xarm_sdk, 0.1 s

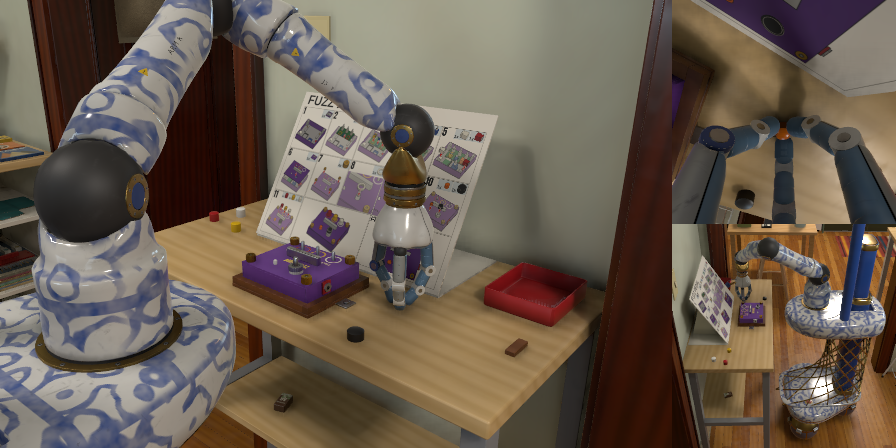R 448 -148 16, 0 0 -100, -5 -100 0, 10, tips 0 -13 147, 10 6 147, -12 7 147. Base. Camera -272 -591 432, 74 58 -34, 62 -78 0
arm.set_servo_cartesian([448.1, -147.7, 15.5, 179.8, 0.1, -2.9])
arm.set_gripper_position(58)
arm.move_thumb(0.0, -13.4, 146.9)
arm.move_index(10.2, 5.7, 146.6)
arm.move_middle(-11.6, 6.7, 147.1)
base.move(0.0, 0.0, 0.0)

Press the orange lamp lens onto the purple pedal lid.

arm.set_servo_cartesian([448.2, -147.7, 19.4, 179.8, 0.1, -2.9])
arm.set_gripper_position(0)
arm.move_thumb(0.0, -8.4, 144.7)
arm.move_index(4.3, 2.8, 143.9)
arm.move_middle(-4.7, 2.1, 143.3)
base.move(0.0, -0.1, 0.0)
